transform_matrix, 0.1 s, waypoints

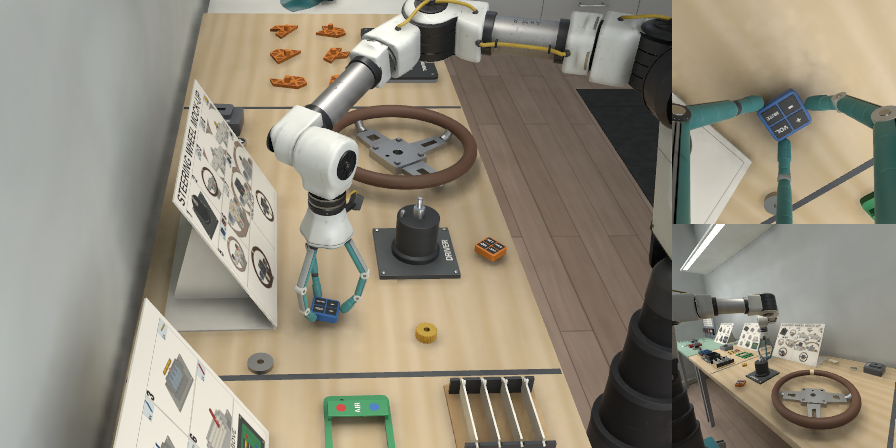R 586 -72 28, 0 0 -100, -32 95 0, 51, tips 0 -31 199, 27 17 199, -29 17 200. Base. Camera 675 1003 957, -8 -81 -58, -100 8 2
matrix: -0.948 -0.319 -0.002 0.586 -0.319 0.948 0.002 -0.072 0.001 0.002 -1.000 0.028; gripper: 0.051; thumb: 0.000 -0.031 0.199; index: 0.027 0.017 0.199; middle: -0.029 0.017 0.200
base: 0.000 0.000 0.000

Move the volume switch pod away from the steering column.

matrix: -0.916 -0.400 -0.003 0.557 -0.400 0.916 0.003 -0.076 0.002 0.004 -1.000 0.051; gripper: 0.063; thumb: 0.000 -0.039 0.199; index: 0.034 0.021 0.199; middle: -0.036 0.021 0.200
